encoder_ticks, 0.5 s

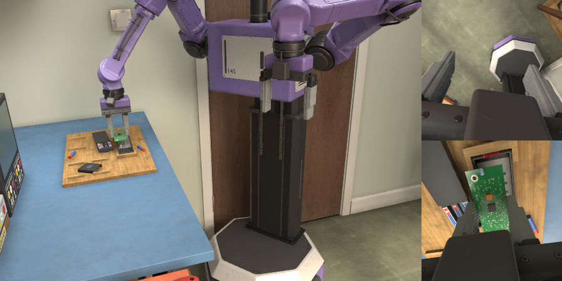R joints 143 -10 -16 114 43 -42 103, 455 -310 59, 0 0 -100, -80 60 0, 40. L joints 152 52 35 99 -25 -103 61, 488 327 250, 0 0 -100, 0 -100 0, 94. Torso joints 696. Camera 1266 699 526, -74 -56 -38, -59 80 -4
3673,1933,1860,3341,2533,1573,3225,40,3775,2639,2444,3178,1762,874,2739,94,696

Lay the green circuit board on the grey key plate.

3659,1935,1876,3360,2537,1613,3206,34,3776,2639,2444,3179,1762,874,2739,94,696
